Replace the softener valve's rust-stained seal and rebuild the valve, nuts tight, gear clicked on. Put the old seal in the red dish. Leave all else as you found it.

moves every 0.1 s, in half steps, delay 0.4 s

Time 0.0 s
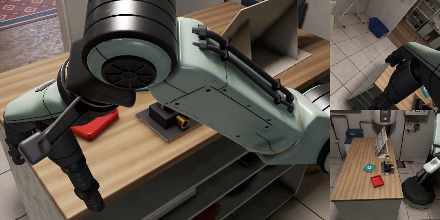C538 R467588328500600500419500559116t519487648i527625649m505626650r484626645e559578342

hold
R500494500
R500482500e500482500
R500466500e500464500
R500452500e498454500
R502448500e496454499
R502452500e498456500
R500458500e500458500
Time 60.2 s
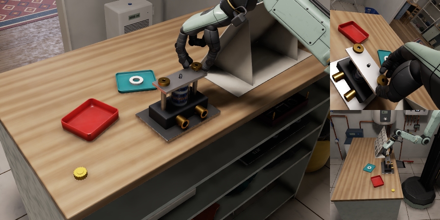C538 R524619453500600499413500550032t520531649i531581650m508581650r487549579e611587386

R500500500502566498500
R500500500500568498500
R500500500500572498500
R500500500500576498500t500501500i500498500m500499500
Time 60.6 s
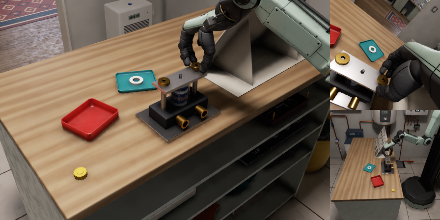C538 R524619453500600499447501585031t520531649i531581650m508581650r487548579e612587382

R498500500500580498500t500504500i500494500m500496500
R498500500500584498500t500508500
R500500500500572498500t500504500i500494500m500496500
R500500500498548498500t500499500i500499499m500496500
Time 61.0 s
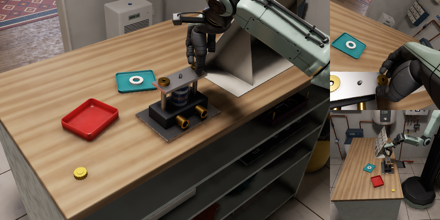C538 R524619453499600500497500600031t520531649i531581650m508581650r487548579e605586383

R502498500498526498500t501502499i499497499m501500500
R502498500498510498500t502511497i499494498m500497498r500500499
Rt503521495i498490498m500493497r500500496
Rt503525492i498488496m499491496
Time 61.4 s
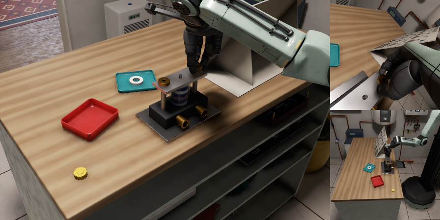C538 R524619453499600501550500586023t518534649i531576651m508577650r487548579e591581388

Rt503524493r500500496
R502500500500492500500m499491497r500500497
R502498500500480500500r500500497
R502498500500456500500r500501497
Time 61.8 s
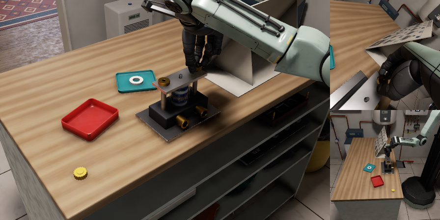C538 R524619453500600500557500582021t519536648i531575650m508576649r487549577e587579389

R500500500500432500500
R500500500500420500500t502521494i499488497m500493497r500501497
R500500500500420502500t502523493m500492497r500501497
R500500502500422502500i498487496
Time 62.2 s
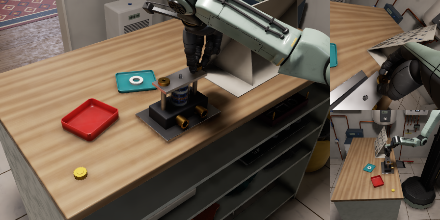C538 R524619453500600500547500588020t519536649i531575650m507575649r487549573e589580389

R500500500502426502500r500501498
R500500500502432502500r500502499
R500500500500434502500
R500500500500434500500
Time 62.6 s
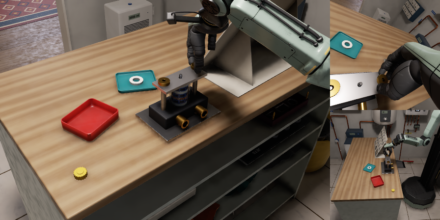C538 R525619453501600499490501600020t519536649i531575650m507575649r487550569e602585384

R498500500500436500500
R498500500500438502500
R500500500500436502500
R500500500500436500500
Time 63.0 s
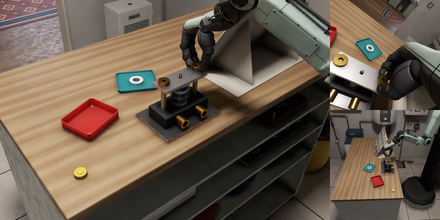C538 R525619453501600500441500581020t519536649i531575650m507575649r487552568e611587382

R498500500498434500500
R498500500498432500500
R498500500500428500500
R498500500500424500500
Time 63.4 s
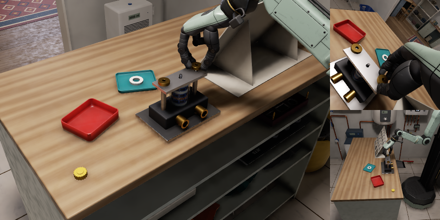C538 R525619453500600501410500544020t518536649i531575650m507575649r487552568e612587385

R498500498498420500500
R498500498498416498500t502521494i499489497m500493497
R498500498498430498500t501510498i499495499m500497499
R498500498498454500500t500499500i499500500m499500500
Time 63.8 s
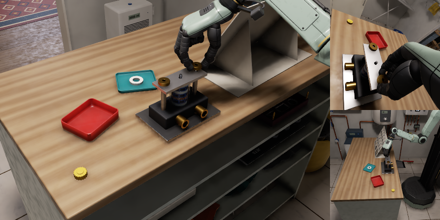C538 R525619453500600501400500492020t518536649i531575650m507574649r487552568e608584394

R498500498498484500500i500501500m500501500
R500500498500514498500i500501500
R500500498500546498500t500501500i500501500m500502500
R500502498500570498500t500499500i500502500m500502500
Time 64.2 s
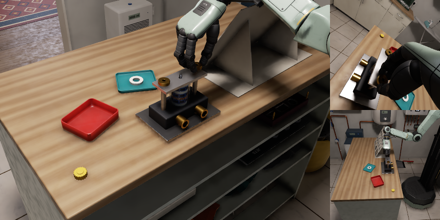C538 R524619453499600501419500441021t519535649i531575650m507574649r487552568e599578407

R500502498500580500500t501497500i500505500m500505500r500499502
R500500498500582500500t501497499r500498506
R500500498500578500500t501499499m501503500r500499506
R500500500502574500500t501500500r500499507
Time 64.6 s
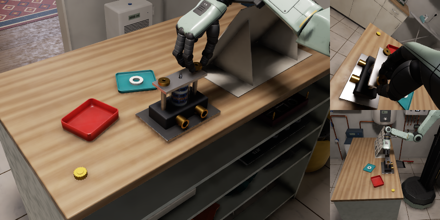C538 R524618453500600500410500457025t518532649i531577650m507576649r487552568e600579406

R500500500502570500500r500499506
R500500500502566500500r500498505
R500500500502566500500
R500500498502566500500
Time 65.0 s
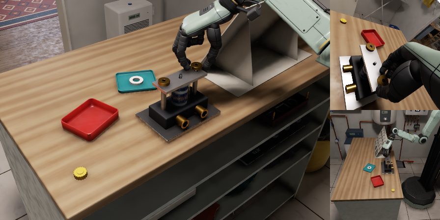C538 R524619453500600499401501515032t519530648i531581650m508581649r487551573e608585393

R500500500502564498500
R500502500502564498500
R500500500502566500500
R500500500500566500500
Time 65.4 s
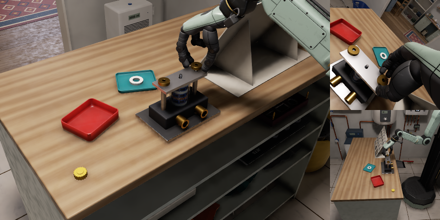C538 R524618453500600499421500562032t519530649i531582650m508581649r487548579e612587384

R500500500500568498500
R500500500500574498500
R498500500500576498500t500503500i500496500m500499501
R498500500500580498500t500506500i500493500m500496501
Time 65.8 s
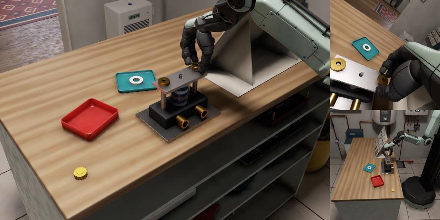C538 R524619453499600500460500592032t520531649i531582650m508581649r487548579e611587382

R500500500500582498500i500493500m500495500
R500498500498568498500t500505500i500494500m500494500
R500498500498546498500t500503499i500497499m500498499
R500498500500514498500t501511497i499493497m500494497r500500498
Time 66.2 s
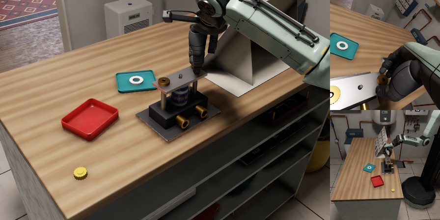C538 R524619453499600500515500599029t520532649i531579651m508581650r487548579e601585384

R500498500500482498500t502519494i498490496m499491495r500500496
R502498498498452500500t502517495i498492497m499492496
R502498500500428500500t502517495i498492498m499492497r500500496
R502498500500418500500r500500497
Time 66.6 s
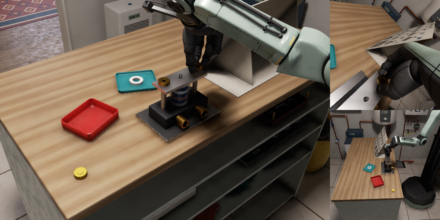C538 R524619453499600500555500583022t519535649i531575651m508577650r487548579e588580389

R502496500500420500500t501519494i499490497m500491497r500500497
R502498500502422502500t501522493i498488496m500489496r500501497
R502498500502428502500r500501497
R500498500500432502500m500490496r500501497
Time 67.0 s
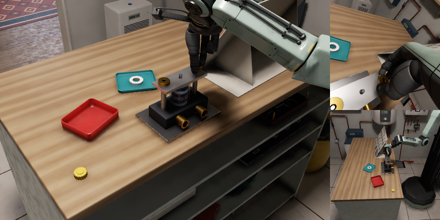C538 R524619453501600499517500599020t520536648i531575650m507576649r487549574e596583386

R500498500500434502500r500501497
R502498500500434502500
R502498500500436502500
R500500500500436502500t501522493r500502499
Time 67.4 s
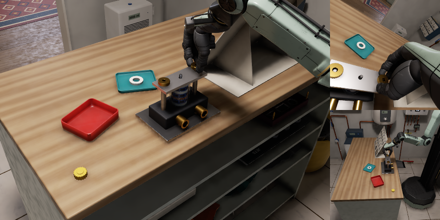C538 R524619453501600500468501595020t520536648i531574650m508576650r487549571e608586382

R500500500500436502500
R500500500500434500500
R500500502500434500500
R500500502498432500500
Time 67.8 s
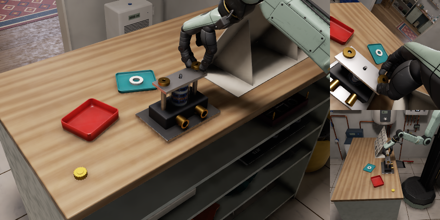C538 R524618453501600500426501567020t520537648i530574650m508576650r487550568e612587383

R500498500498426500500
R500498500498422500500
R500500502498420500500
R500500502498418500500
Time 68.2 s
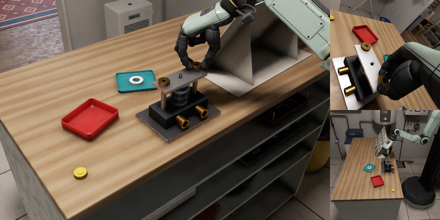C538 R524619453501600501402500518020t519537648i530574650m508576650r487552567e610586389

R500498500498434500500
R498498500498458500500
R498498500498478500500
hold
